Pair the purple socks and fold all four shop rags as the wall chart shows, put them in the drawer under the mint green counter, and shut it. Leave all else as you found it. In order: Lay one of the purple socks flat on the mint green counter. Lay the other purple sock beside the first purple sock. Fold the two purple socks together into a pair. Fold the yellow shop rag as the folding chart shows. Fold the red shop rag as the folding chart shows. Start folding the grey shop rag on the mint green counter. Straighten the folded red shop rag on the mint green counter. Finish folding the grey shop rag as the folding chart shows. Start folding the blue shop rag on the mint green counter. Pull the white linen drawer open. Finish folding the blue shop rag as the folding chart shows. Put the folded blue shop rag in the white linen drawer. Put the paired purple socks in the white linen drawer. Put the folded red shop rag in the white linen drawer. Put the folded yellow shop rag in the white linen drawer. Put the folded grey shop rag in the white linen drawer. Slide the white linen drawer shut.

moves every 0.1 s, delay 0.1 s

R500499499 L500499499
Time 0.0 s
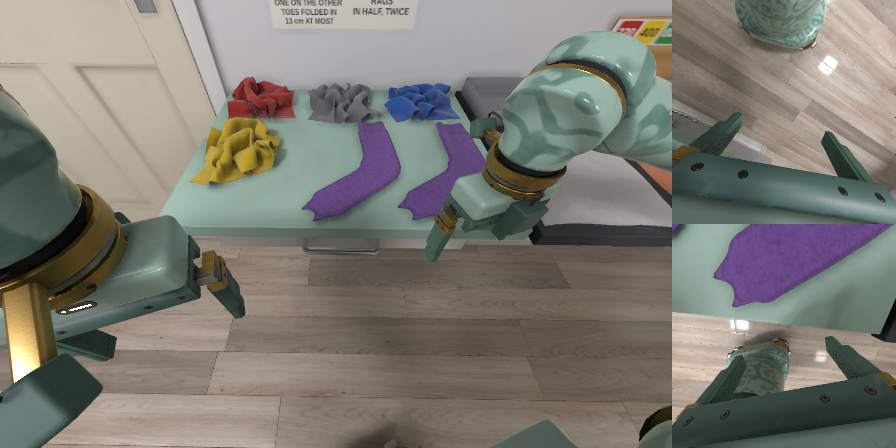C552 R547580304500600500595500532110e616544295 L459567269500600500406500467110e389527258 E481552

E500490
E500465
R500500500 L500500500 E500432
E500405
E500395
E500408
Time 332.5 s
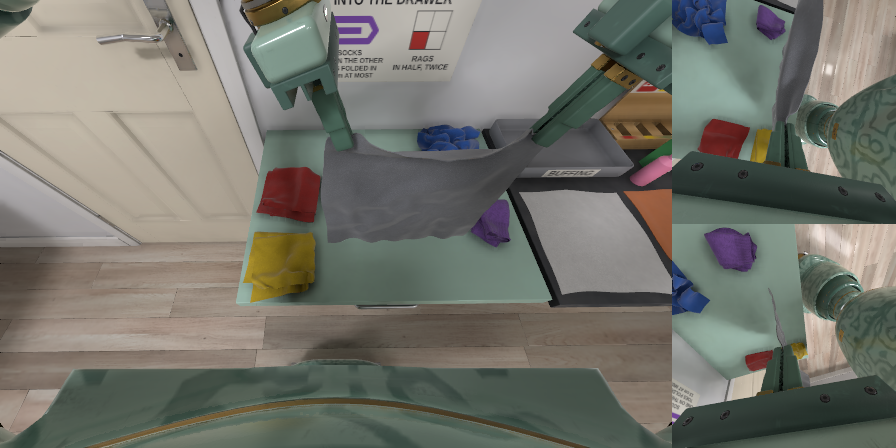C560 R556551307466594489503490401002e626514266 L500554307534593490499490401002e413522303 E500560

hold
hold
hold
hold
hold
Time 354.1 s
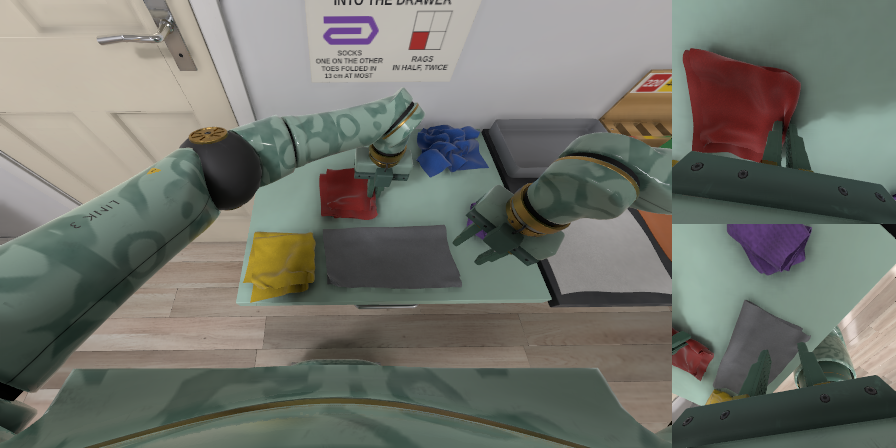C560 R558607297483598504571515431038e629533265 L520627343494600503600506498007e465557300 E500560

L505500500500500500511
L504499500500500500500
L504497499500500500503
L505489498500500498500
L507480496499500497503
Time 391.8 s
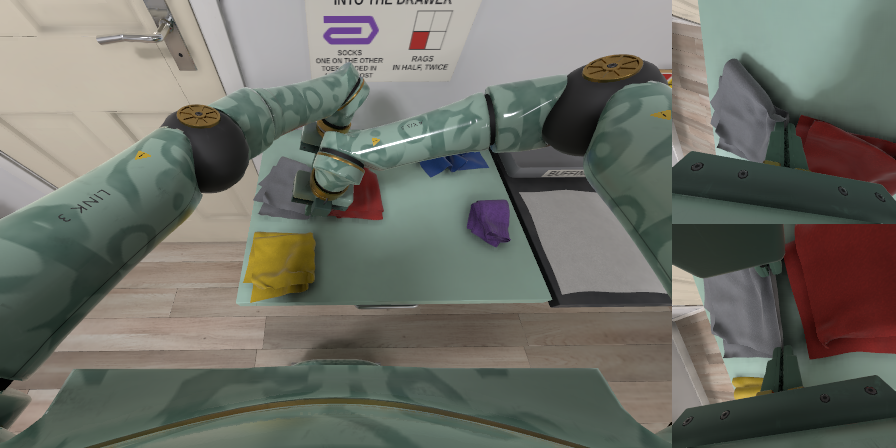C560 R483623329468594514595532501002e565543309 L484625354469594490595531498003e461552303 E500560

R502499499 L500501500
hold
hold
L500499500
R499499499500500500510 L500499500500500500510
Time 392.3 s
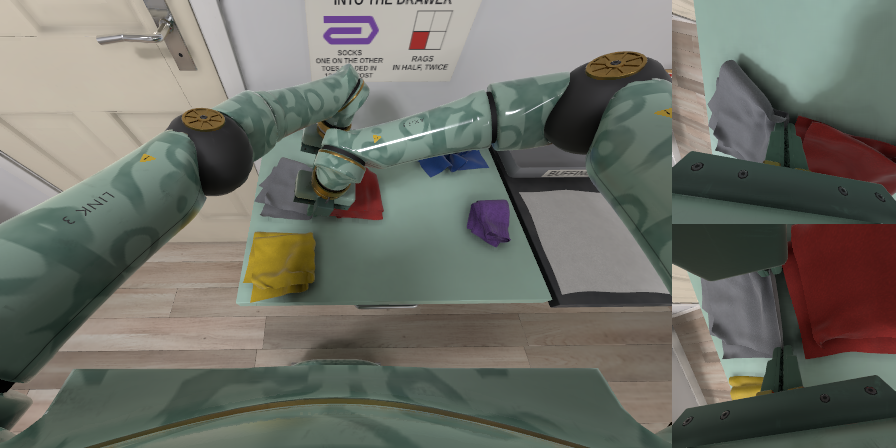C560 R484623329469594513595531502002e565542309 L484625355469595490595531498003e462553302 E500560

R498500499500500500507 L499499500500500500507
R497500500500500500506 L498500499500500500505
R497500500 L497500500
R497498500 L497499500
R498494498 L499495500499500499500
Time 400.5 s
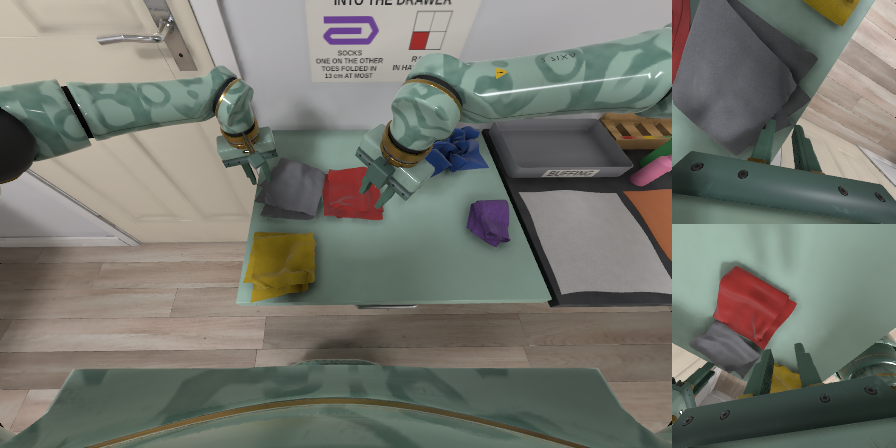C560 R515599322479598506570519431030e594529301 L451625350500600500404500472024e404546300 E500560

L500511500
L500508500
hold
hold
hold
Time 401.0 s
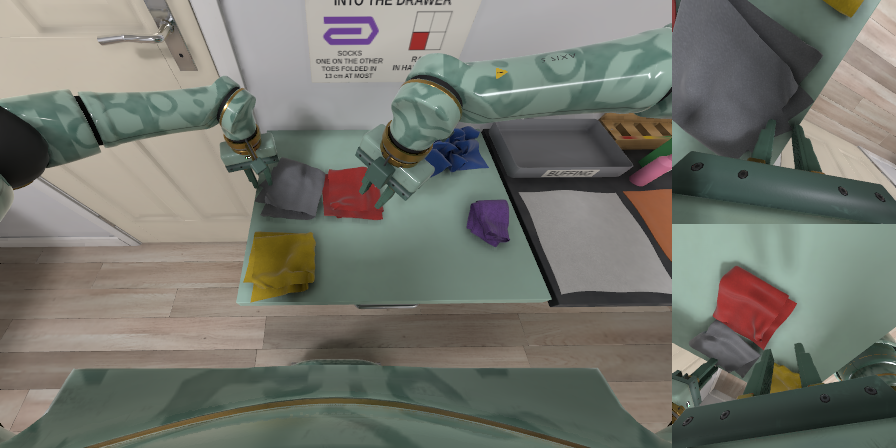C560 R515599322479598506570519431030e594529301 L451629351500600500404500473024e405548300 E500560

L500502499500500500495
hold
L500502499500500501493
hold
L501502500500500501497
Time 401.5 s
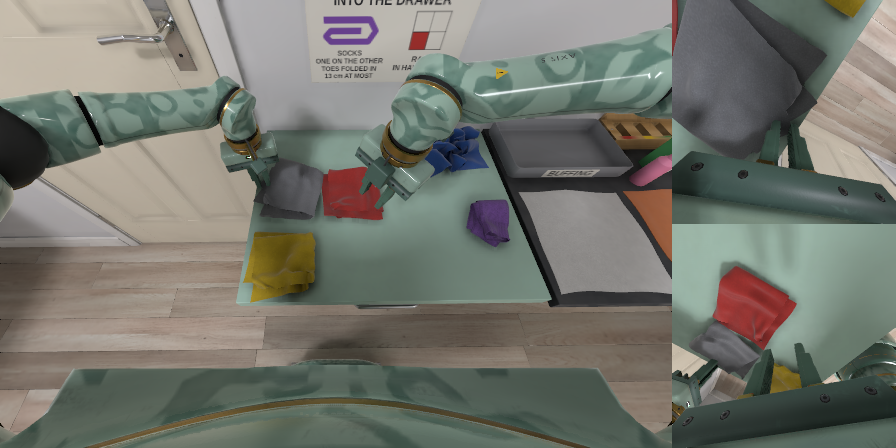C560 R515599322479598506570519431030e594529301 L451629351500600500404501473012e405548300 E500560

hold
L502502500499500500497
hold
L502502499500500500507
hold
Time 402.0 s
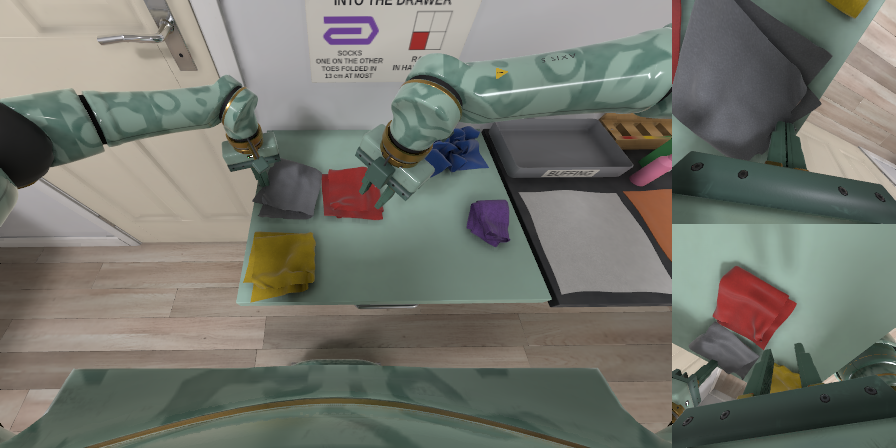C560 R515599322479598506570519431030e594529301 L452629351501600500404500473000e406548300 E500560

L501502499500500501495
hold
hold
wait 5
L500502498
L500502495
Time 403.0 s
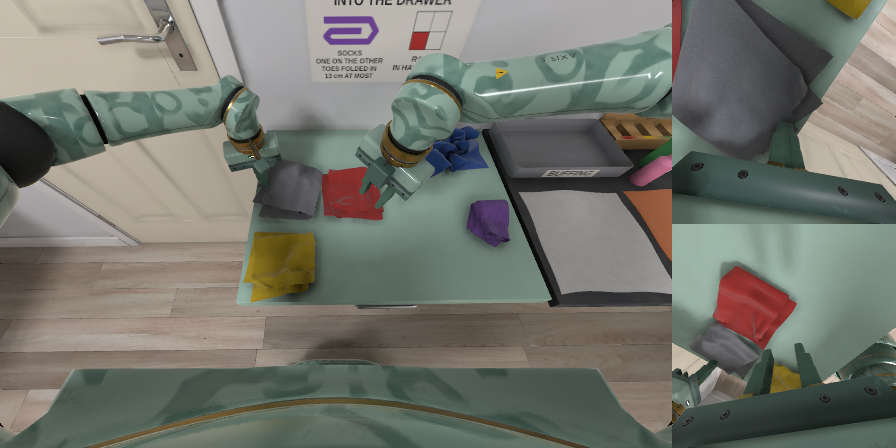C560 R515599322479598506570519431030e594529301 L452629351500600500404500473000e407548301 E500560

L500502491
L499502488
L499502487
L499502486
L499502486
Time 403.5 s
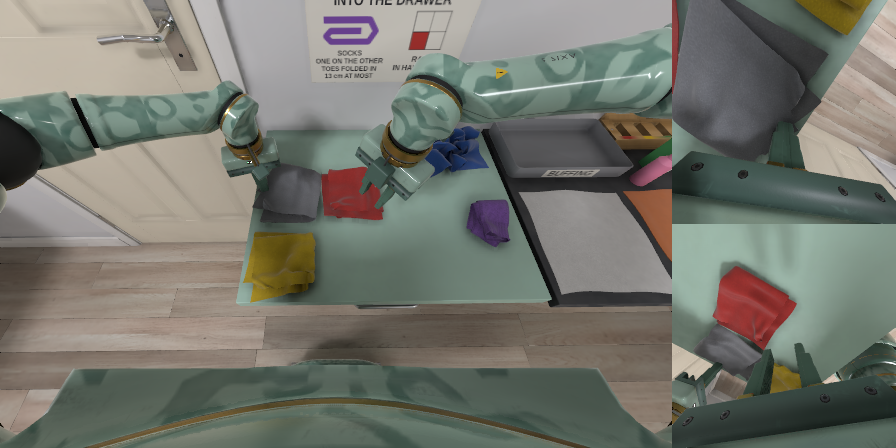C560 R515599322479598506570519431030e594529301 L452629347500600500404500473000e404548299 E500560

L499502486
L499502489
L499502492
hold
hold
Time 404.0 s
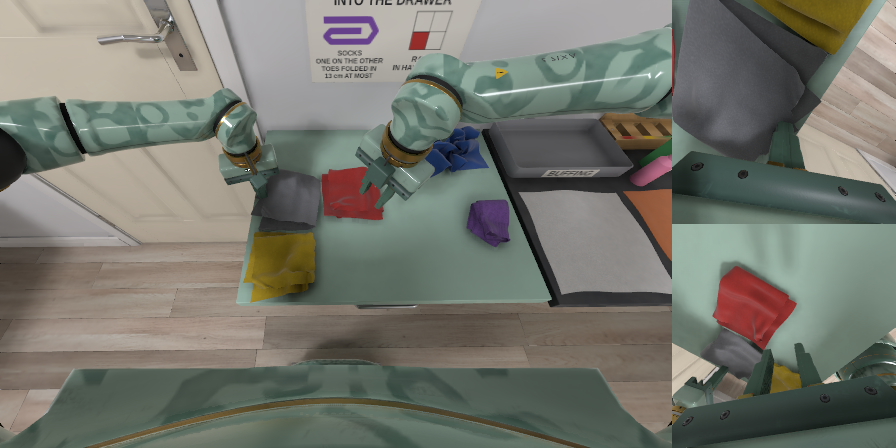C560 R515599322479598506570519431030e594529301 L452629342500600500404500473000e401547298 E500560

hold
R499500498501498500500 L500502501
R498500497502495500500 L500502505
R497500496503491499500 L501502510
R496500495503487499500 L501502514
R495501495504486499500 L501502513
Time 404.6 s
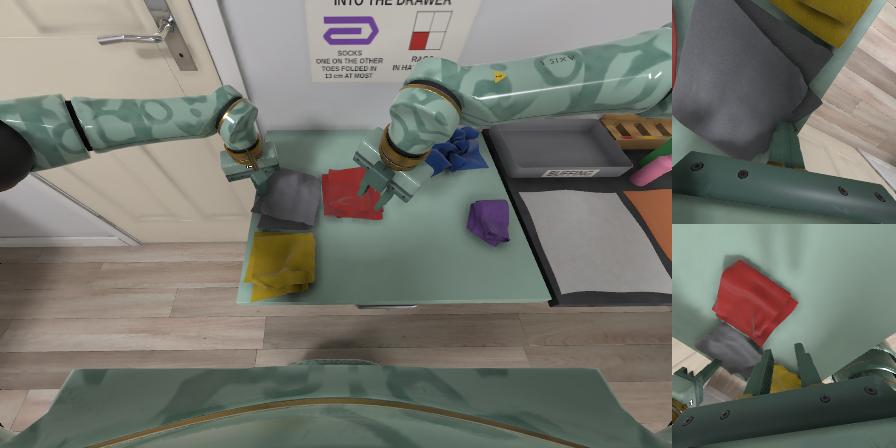C560 R514600320480598507576520439030e593529302 L452629345500600500404500473000e402548299 E500560

R494501497504485499500 L500501511500500500510
R493501498504486499500 L498495507500500499507
R491501499504486499500 L496488503501500498500
R488501499504486499500 L493479501501500497506
R486501499504486498500 L489475500500499496511
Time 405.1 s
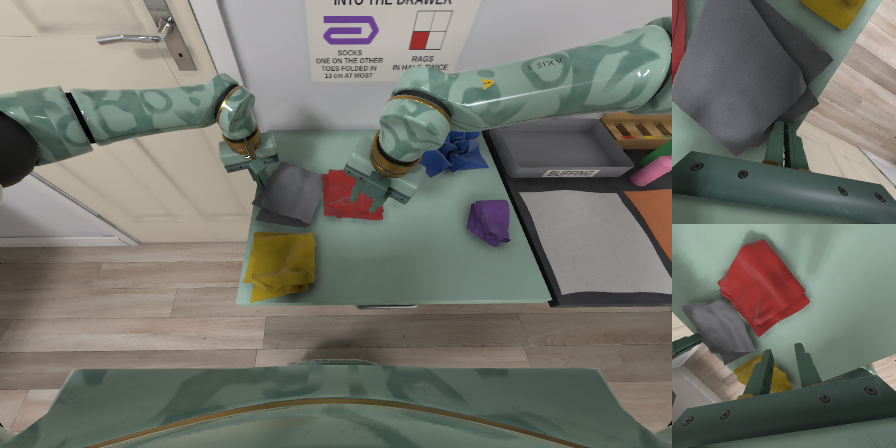C560 R510600319479597509590523462030e590527302 L451626349502600500404502473004e404547299 E500560

R484501500505486498500 L483476499500498495500
R482502501505486499500 L476479496500496494505
R480502502504487499500 L467480493499492494500
R478502502504487499500 L459481491498490493504
R475503503505487499500 L453481490498488493500
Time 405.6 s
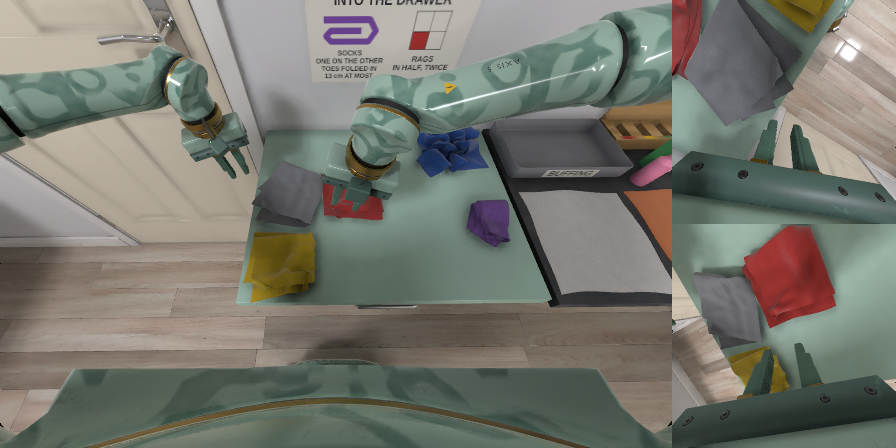C560 R501601320479597511597522487030e581526306 L439614347512599500407511465024e392542293 E500560

R474503504505487499500 L452482488498487493505
R474503505504487499500 L455485488497487494500
R474503506504487500500 L460487490497488495505
R474504506505488499500 L469491493498491496500
R475504506505488499500 L479494495498494497500
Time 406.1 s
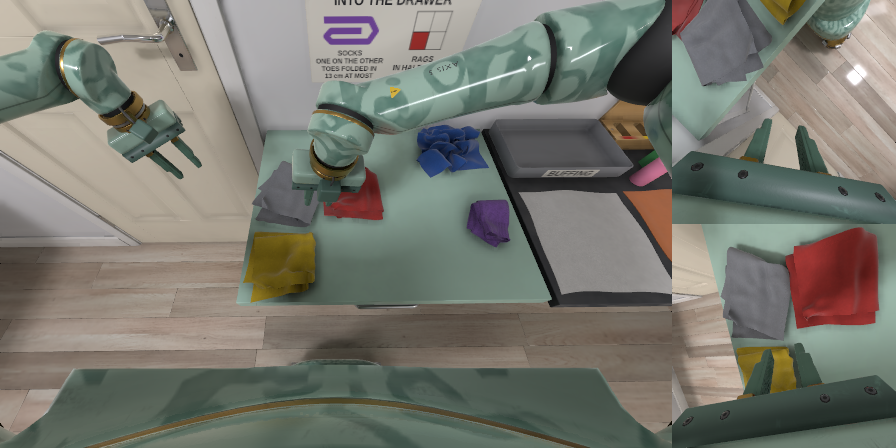C560 R488603322478597514597521512030e569527309 L416606341523597500419519445034e376539277 E500560

R474506507505488498500 L490497497499497499500
R474508508505488498500 L497498499
R472511509505487498500
R471513510505486498500
R471514511505487497500
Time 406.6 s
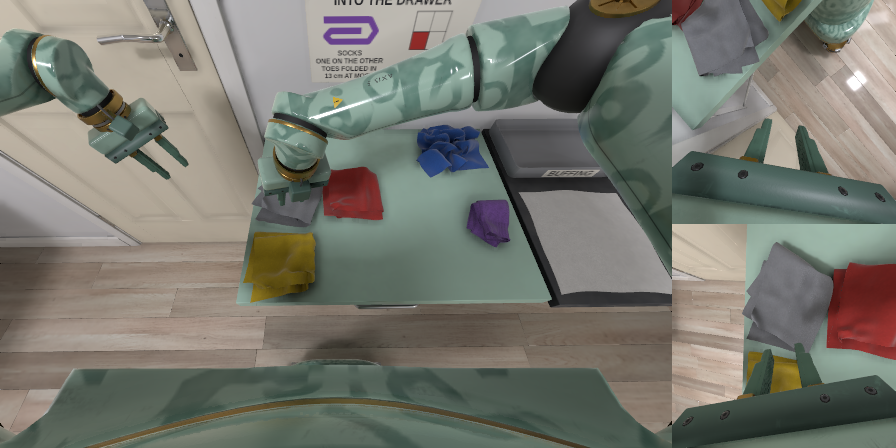C560 R473608327478596517592515535030e554530309 L412605340524597500422520441034e373538274 E500560

R472514511506488497500
R475513510505489498500
R479511509504490498500
R485509507503493498500
R490506504502496499500
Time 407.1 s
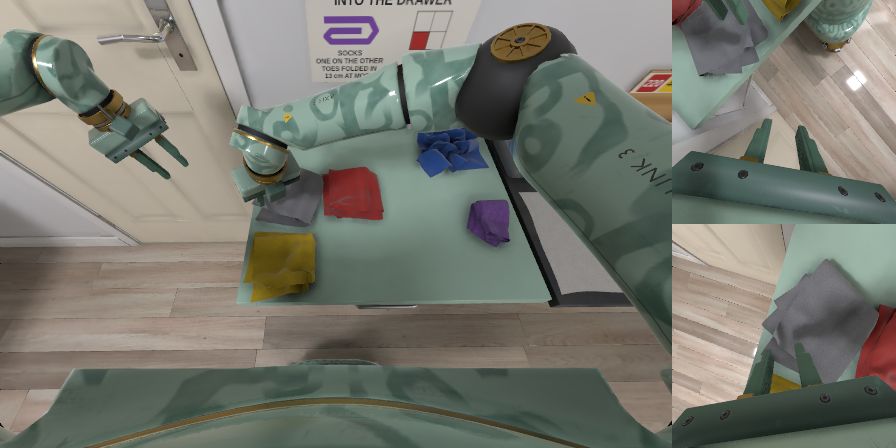C560 R460615332479596520584507554030e538536307 L412605340524597500421520441034e373538274 E500560

R495503501501498500500
hold
R500499500
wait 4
R501499500
hold
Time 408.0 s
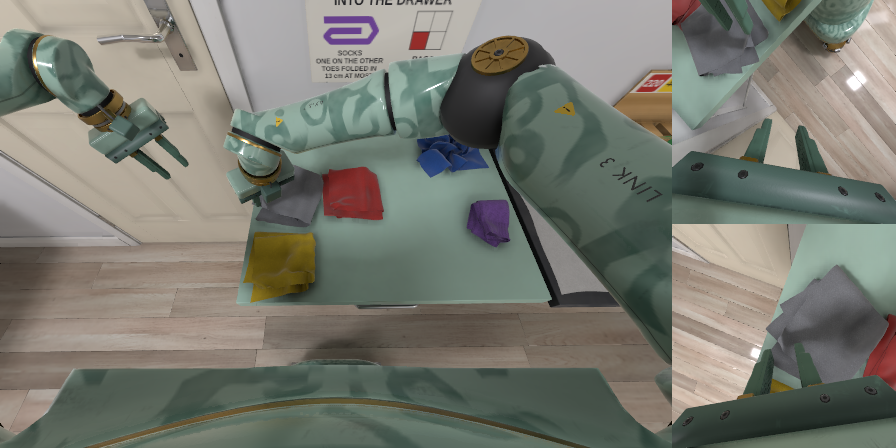C560 R458616333479596520582506556030e535537306 L412605340524597500421520441034e373538274 E500560

R500499500
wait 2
R499505501501504499500
R497510502501507498500
R496514502501509498500
R496515503501510498500
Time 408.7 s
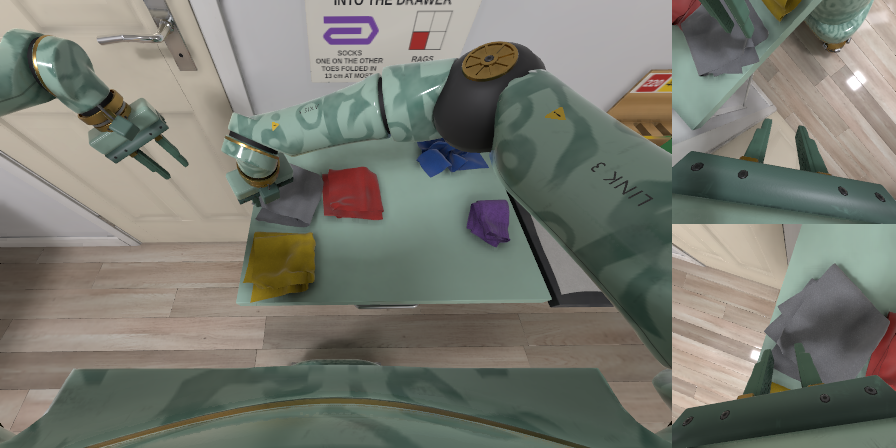C560 R458618333482596522585505552030e532539305 L412605340524597500421520441034e373538274 E500560

R498513502500507498500
R498510501500504498500
R499507500
R500505500
R500502500500500500500
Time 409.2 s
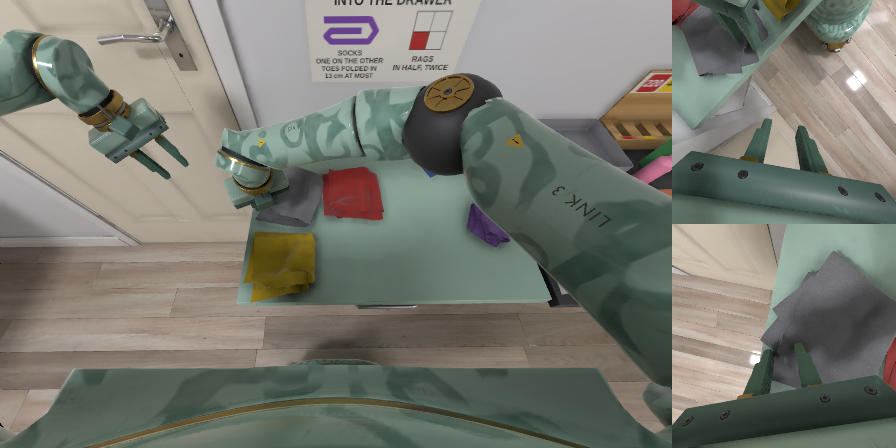C560 R457625335487596524590501543030e526543302 L412605340524597500421520441034e373538274 E500560

R500500500
hold
R500500499500500500493
hold
R500500500500500500496
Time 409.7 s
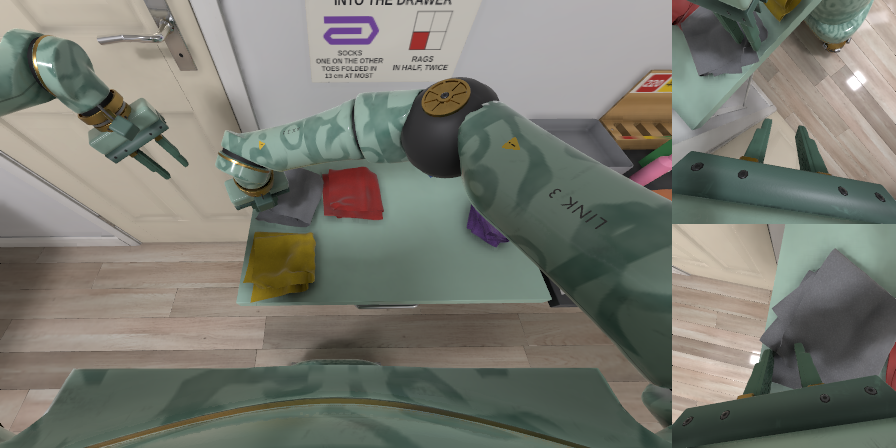C560 R456626335488596523591501542025e526544302 L412605340524597500421520441034e373538274 E500560

hold
hold
R500499499500500500490
R500499499500500500490
R500500499500500500504
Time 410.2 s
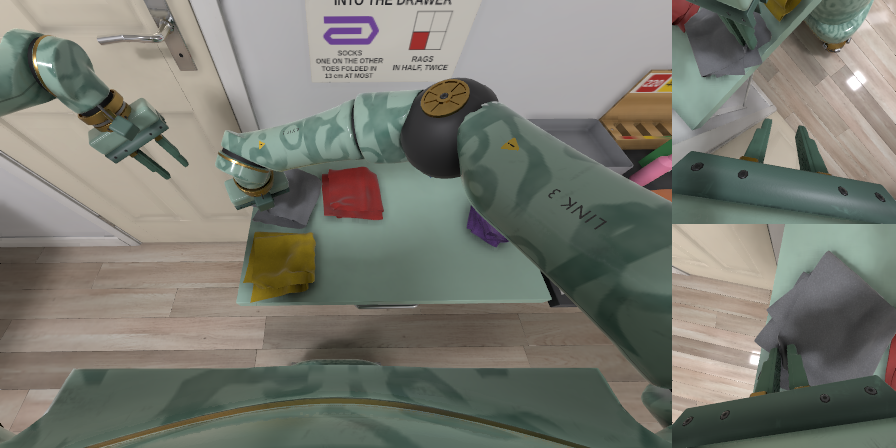C560 R456626335488596523591501542011e526544302 L412605340524597500421520441034e373538274 E500560

hold
R501500500500500500493
hold
hold
R500499500500500500503
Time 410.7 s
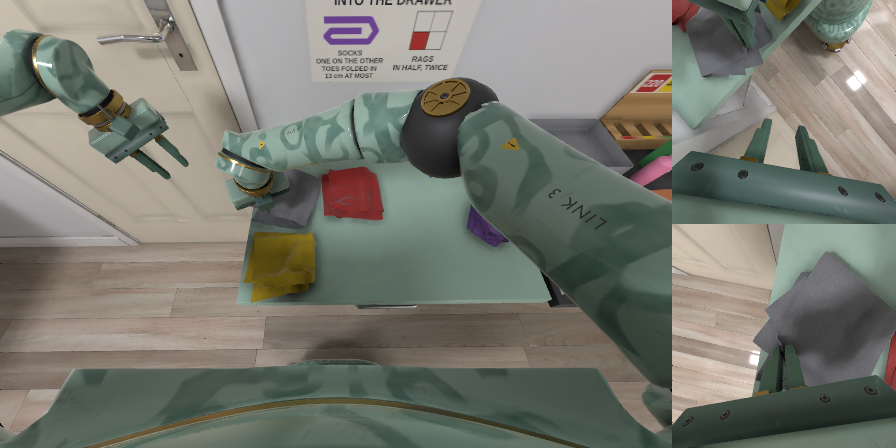C560 R457626335488596523591501542006e526544302 L412605340524597500421520441034e373538274 E500560

R500499500500500500495
hold
R500500499
hold
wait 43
R501494500500501502500
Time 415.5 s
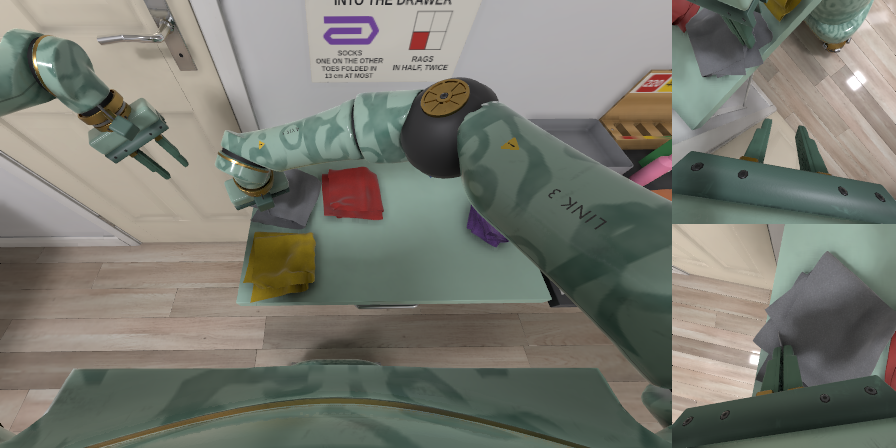C560 R457626335488597523591501542002e526544302 L412605340524597500421520441034e373538274 E500560

R502487500499503503500
R503482500497504504500
R504480500496505505500
R506480500496506506500 L501500499
R507482499496508506500 L502500498
